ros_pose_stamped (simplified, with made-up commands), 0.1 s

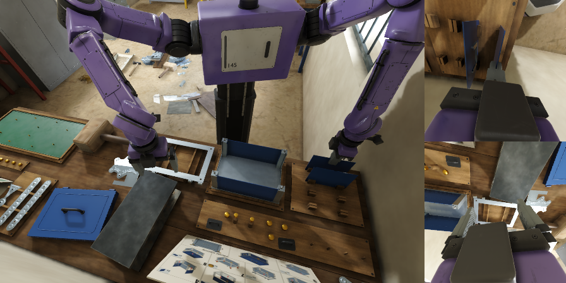R 468 -331 241, 0 0 -100, 0 -100 0, 94. L 414 299 96, 1 0 -100, -94 34 -1, 1. Base. Camera 797 -169 765, -62 2 -78, 8 100 -4
right_pose: {position: {x: 0.4677, y: -0.3311, z: 0.2414}, orientation: {x: 1.000, y: 0.000, z: 0.000, w: 0.001}}
right_gripper: {position: 0.0940}
left_pose: {position: {x: 0.4139, y: 0.2991, z: 0.0957}, orientation: {x: -0.572, y: 0.820, z: -0.005, w: 0.004}}
left_gripper: {position: 0.0009}
base: {forward: 0.0000, left: 0.0000, turn_left: 0.000}

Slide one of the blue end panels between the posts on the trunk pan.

right_pose: {position: {x: 0.4676, y: -0.3312, z: 0.2415}, orientation: {x: 1.000, y: 0.000, z: 0.000, w: 0.001}}
left_pose: {position: {x: 0.4140, y: 0.2991, z: 0.1156}, orientation: {x: -0.572, y: 0.820, z: -0.005, w: 0.004}}
left_gripper: {position: 0.0000}
